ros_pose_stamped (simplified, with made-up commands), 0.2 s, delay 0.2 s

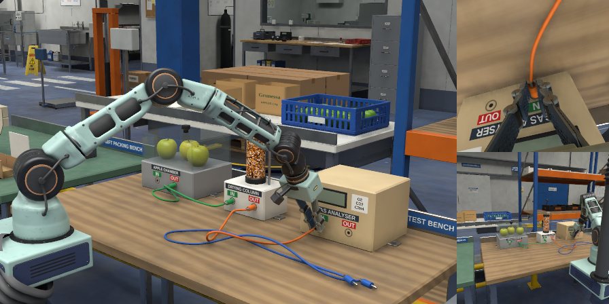R 682 -345 50, 50 -1 -87, 2 100 0, 14. Base. Camera -746 -1304 651, 72 65 -22, 67 -74 0
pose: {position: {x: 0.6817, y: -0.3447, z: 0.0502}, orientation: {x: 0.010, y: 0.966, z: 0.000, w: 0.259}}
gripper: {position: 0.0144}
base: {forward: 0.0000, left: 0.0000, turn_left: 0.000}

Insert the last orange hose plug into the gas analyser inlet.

pose: {position: {x: 0.6801, y: -0.3436, z: 0.0491}, orientation: {x: 0.011, y: 0.966, z: 0.002, w: 0.257}}
gripper: {position: 0.0316}
base: {forward: -0.0003, left: 0.0000, turn_left: 0.000}
